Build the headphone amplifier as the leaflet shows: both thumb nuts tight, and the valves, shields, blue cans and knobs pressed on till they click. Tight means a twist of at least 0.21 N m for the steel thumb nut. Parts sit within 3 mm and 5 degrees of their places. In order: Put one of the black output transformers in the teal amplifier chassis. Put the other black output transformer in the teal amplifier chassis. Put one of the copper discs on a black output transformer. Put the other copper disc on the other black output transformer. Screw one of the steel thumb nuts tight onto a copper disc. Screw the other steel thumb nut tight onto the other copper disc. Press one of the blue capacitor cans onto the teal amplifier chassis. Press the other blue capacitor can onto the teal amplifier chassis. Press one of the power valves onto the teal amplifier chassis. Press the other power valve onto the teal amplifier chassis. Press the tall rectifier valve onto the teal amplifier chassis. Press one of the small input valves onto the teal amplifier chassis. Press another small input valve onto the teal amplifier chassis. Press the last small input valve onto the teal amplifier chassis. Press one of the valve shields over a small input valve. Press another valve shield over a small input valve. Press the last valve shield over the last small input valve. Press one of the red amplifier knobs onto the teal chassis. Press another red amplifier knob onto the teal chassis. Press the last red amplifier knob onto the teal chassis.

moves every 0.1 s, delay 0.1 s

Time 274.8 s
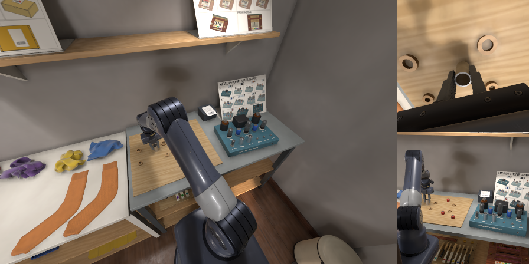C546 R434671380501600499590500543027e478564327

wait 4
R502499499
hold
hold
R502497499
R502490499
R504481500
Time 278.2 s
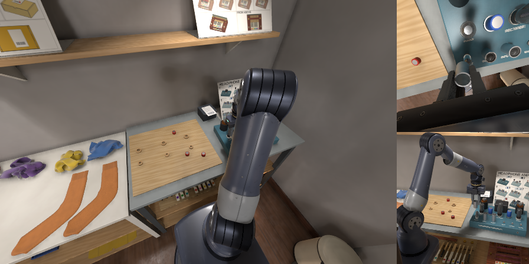C546 R553641380500600499594500535027e535537312

R504510499
hold
hold
hold
hold
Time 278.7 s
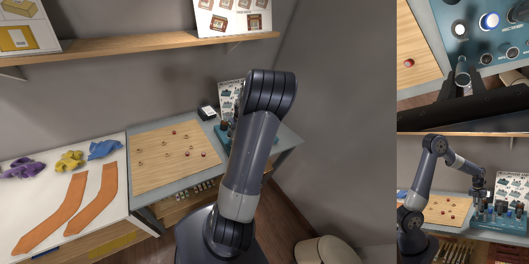C546 R554644380500600499594500535027e536538313

hold
R499500500
hold
R499500500
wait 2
R500502499
R500504499
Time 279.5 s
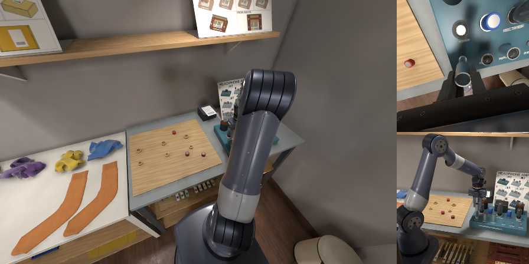C546 R553644380500600499594500535027e536538313

R500507499
R500510499
R501514500
R500516500
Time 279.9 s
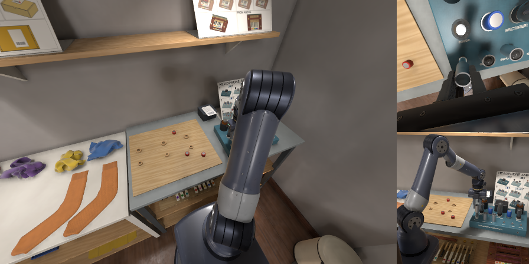C546 R553648380500600499594500535027e536539316

R500517499
R500514499
R500511500
R500508500
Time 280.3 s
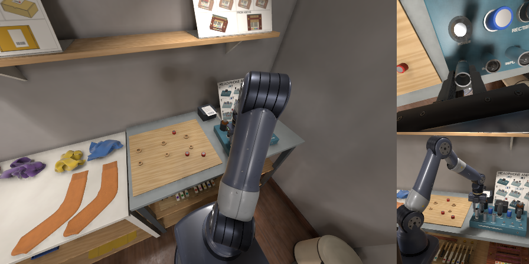C546 R553655380500600499594500535027e537541319

R500506499
R500506499
hold
hold
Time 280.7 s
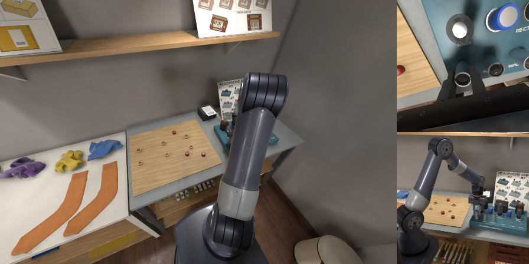C546 R553658380500600499594500535027e537542320

hold
R500501499
R500503499
R500505499
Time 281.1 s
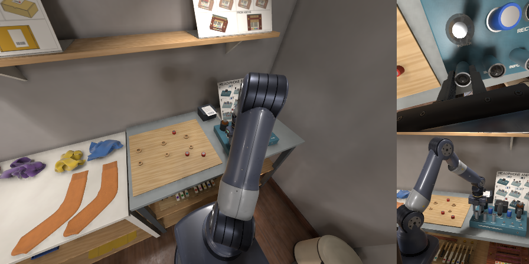C546 R553659380500600499594500535027e537543321

R500505499
R500507499
R500509499
R500500500
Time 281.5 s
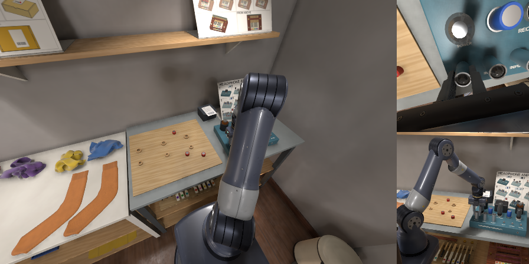C546 R553660380500600500594500535027e538543322

hold
hold
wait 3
R500499500500500500512
hold
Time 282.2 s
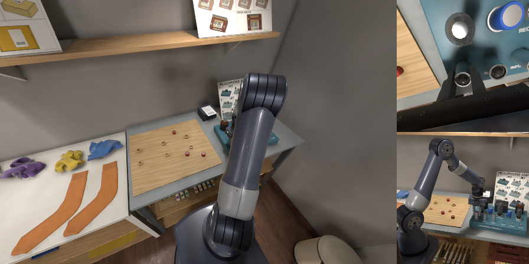C546 R553659380500600499594500535031e538543321

hold
hold
R500499499
R500492499
R500482499500500500505
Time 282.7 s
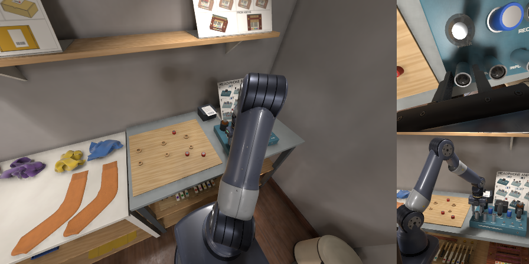C546 R553659380500600499594500535039e537542320

R493473497501499500500
R482469495500497500500
R467479492500495500500
R456495489500493500500
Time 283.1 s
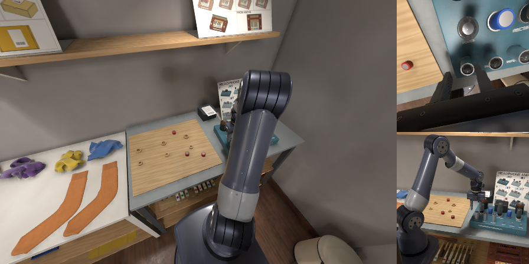C546 R548648379501600500593500538044e533537313

R450506488500492501500
R451511488500493501500
R451516488500493500500
R453520489500493500500
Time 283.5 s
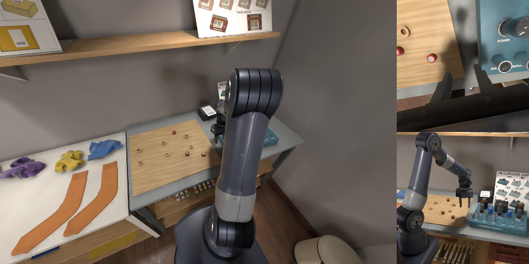C546 R527651374501600500588500548044e524536311

R460524490500493501500
R469528492500495501500
R481526495500497501500
R491522498
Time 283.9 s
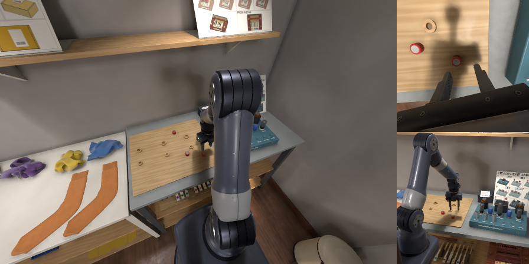C546 R511662370501600500583500555044e518539317

R498513499
R500505499
hold
hold
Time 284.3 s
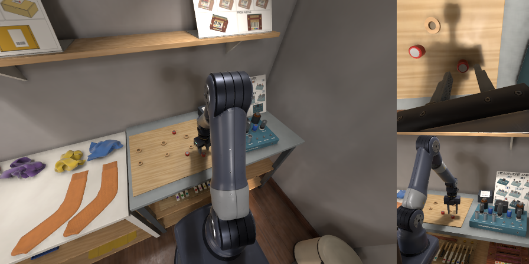C546 R509667370500600500583500556044e517541319

R501499500
hold
hold
R501499500
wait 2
R501508499
R501516499
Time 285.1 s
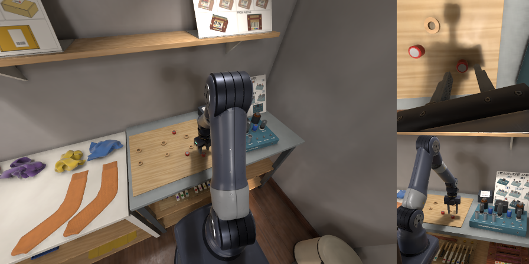C546 R509667370500600500583500556044e517541319

R500518499
R500516499
R500511499
R500506500
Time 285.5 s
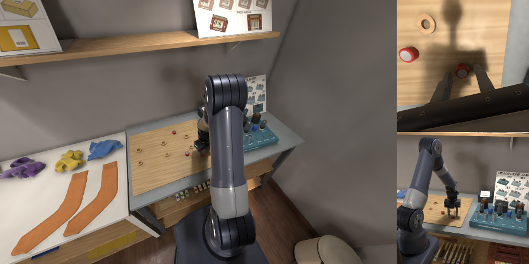C546 R510675370500600499583500556044e516545325

hold
hold
R501500499500500500470
hold
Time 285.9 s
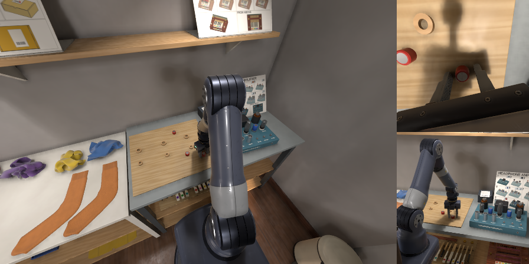C546 R509676370500600500583500556044e516545325

hold
hold
hold
hold
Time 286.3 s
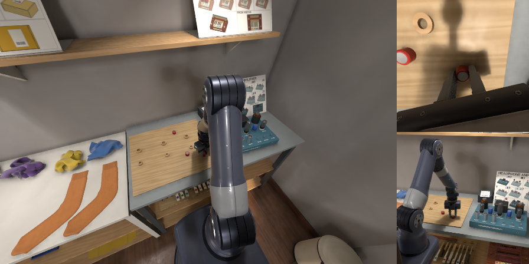C546 R510676370500600500583500556025e516545326

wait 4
R500500499
hold
hold
R500489499
R501477499
R508465502
R517458504
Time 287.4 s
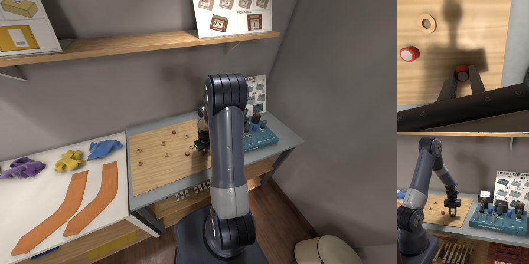C546 R510671370500600500583500556025e517543322

R528459507
R538465510500501500500
R545473513
R550480514500501499500
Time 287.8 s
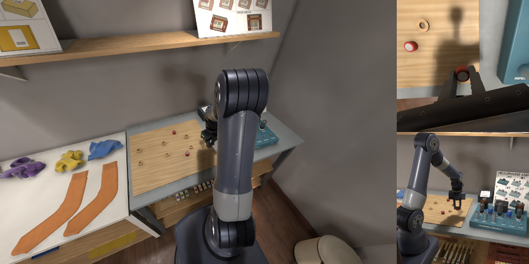C546 R523652374499600500583501555025e525536312

R552486514500501499500
R553490514500502499500
R553493514
R553495515500501499500
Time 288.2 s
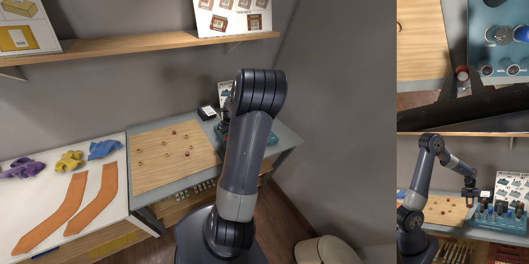C546 R546647380500600500585500553025e534538314

R553497515
R553497515500501500500
R553497514500502500500
R552498514
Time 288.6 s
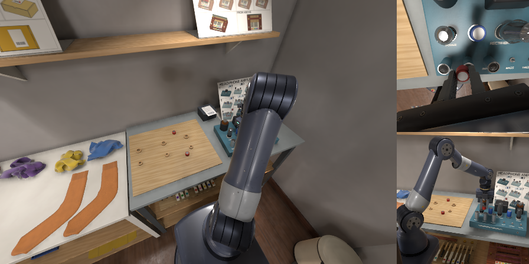C546 R569645387499600499585501552025e545544320

R552498514500501499500
R553498515
R553499515501502499500
R553500514
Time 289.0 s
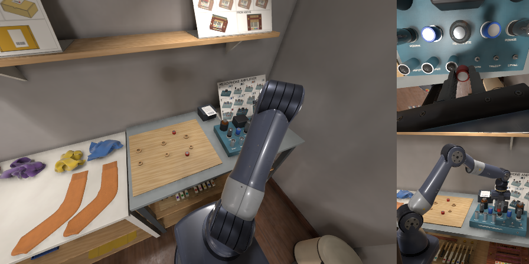C546 R589645392500600499586501551025e553550325

R551504514
R549510514500501500500
R541519511
R531525508500501499500
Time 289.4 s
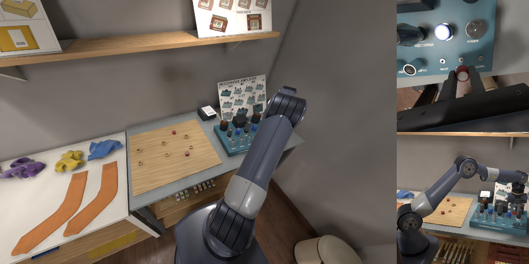C546 R612647399499600499587501549025e566565332

R517525505
R506521502
R501511500
R499503499
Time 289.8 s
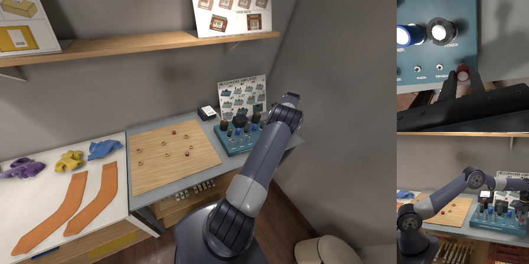C546 R621658401500600499587501549025e572577336

R499499499
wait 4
R498499499
hold
hold
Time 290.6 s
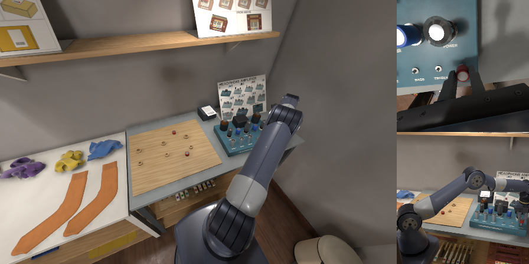C546 R621658401500600499587500549025e572576336

hold
R500500499
R499502499
R499504499
R499505500
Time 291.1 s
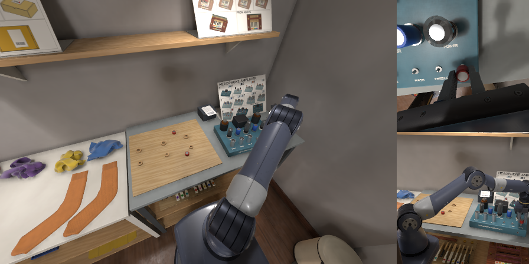C546 R621660401500600499587500549025e572577337

R500505500
R499505499
R499504499
R500505500501500500500
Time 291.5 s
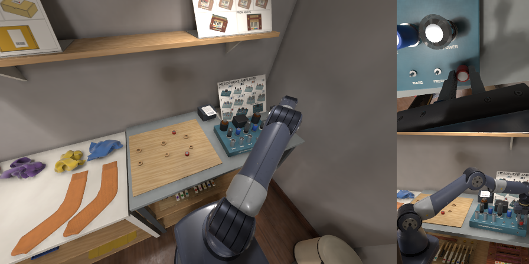C546 R621662401500600499587500549025e573578337

R500505499
R499505499
R499506499
R499509499
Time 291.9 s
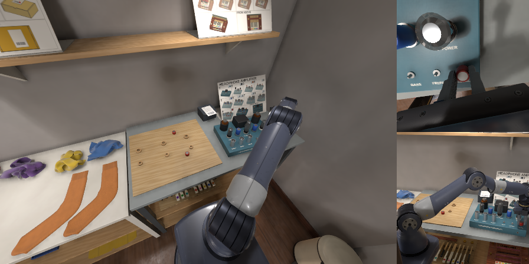C546 R621663402500600500587500549025e573578337

R499511499
R499513499
R500499500
hold
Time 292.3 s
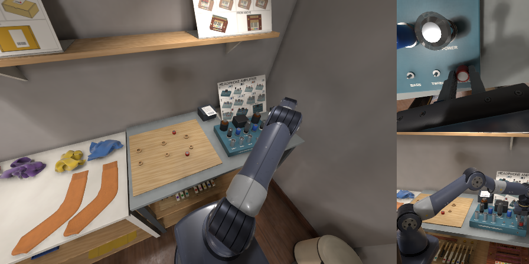C546 R621663401500600500587500548025e573578337

hold
hold
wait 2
R499499500500500500512
hold
